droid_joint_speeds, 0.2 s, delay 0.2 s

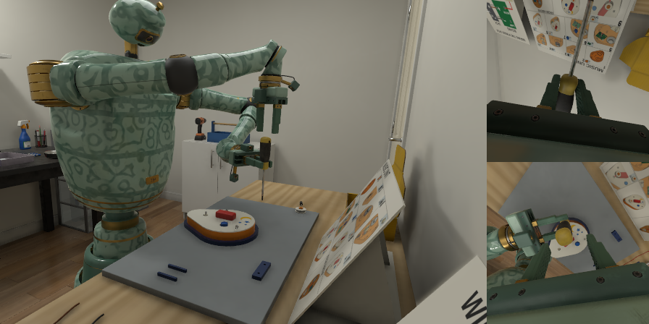R joints 103 -17 -71 50 133 -136 -124, 503 114 1086, 0 -1 -100, 87 -49 0, 60. L joints 93 49 -129 129 -25 -74 -37, 498 119 974, 87 -49 -6, 49 87 -1, 26. Torso joints 304. Base. Camera 795 -705 1150, -40 90 -19, 91 42 4

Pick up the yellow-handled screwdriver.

[-0.20, 0.02, -0.04, 0.18, -0.24, 0.15, -0.01, 0.45, 0.00, 0.00, 0.00, 0.00, 0.00, 0.00, 0.00, 1.00, 0.000, 0.000, 0.000, 0.00]
